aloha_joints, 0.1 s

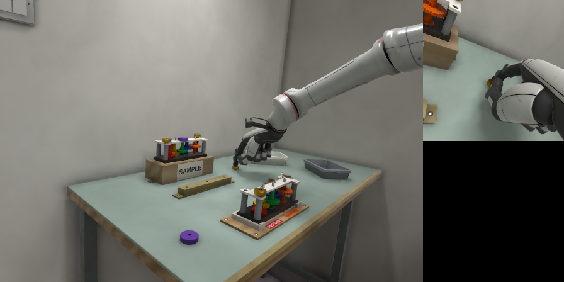R joints -19 24 90 -26 27 19, 757 231 815, 11 2 -99, 98 14 11, 0, tips 47 110 134, 41 156 173, 8 57 91, -14 53 84, -31 53 77. Torso joints 302. Base. Camera -83 515 1065, 97 -16 -17, -15 -99 7
[-0.331, 0.427, 1.578, -0.447, 0.472, 0.325, 0.00, 0.047, 0.110, 0.134, 0.041, 0.156, 0.173, 0.008, 0.057, 0.091, -0.014, 0.053, 0.084, -0.031, 0.053, 0.077, 0.302, 0.000, 0.000, 0.000]

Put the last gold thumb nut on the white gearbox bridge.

[-0.332, 0.423, 1.571, -0.444, 0.485, 0.315, 0.00, 0.047, 0.111, 0.134, 0.041, 0.153, 0.173, 0.008, 0.057, 0.091, -0.014, 0.053, 0.084, -0.031, 0.053, 0.077, 0.302, 0.000, 0.000, 0.000]
